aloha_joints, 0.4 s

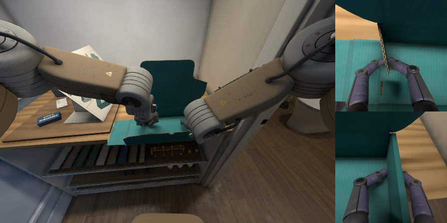R joints 121 -5 -127 109 -68 -32 -68, 516 -111 18, 77 -6 -63, 0 -100 9, 9, tips 0 -15 144, 0 11 148. L joints 119 1 -113 97 -70 -9 -73, 496 94 19, 51 5 -86, 20 -98 6, 0, tips 0 -1 144, 0 -17 144. Torso joints 356. Base. Head 1 40. Camera 123 2 413, 76 1 -65, 2 -100 0
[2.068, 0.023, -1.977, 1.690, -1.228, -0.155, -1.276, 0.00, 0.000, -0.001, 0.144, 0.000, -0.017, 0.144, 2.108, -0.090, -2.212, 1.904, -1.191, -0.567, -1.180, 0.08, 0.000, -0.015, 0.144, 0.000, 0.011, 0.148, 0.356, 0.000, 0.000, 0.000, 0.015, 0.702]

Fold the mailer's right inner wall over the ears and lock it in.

[2.048, 0.021, -1.989, 1.679, -1.214, -0.170, -1.284, 0.00, 0.000, -0.005, 0.142, 0.000, -0.011, 0.143, 2.067, -0.113, -2.263, 1.942, -1.206, -0.715, -1.088, 0.00, 0.000, -0.014, 0.143, 0.000, -0.004, 0.142, 0.356, 0.000, 0.000, 0.000, 0.013, 0.703]
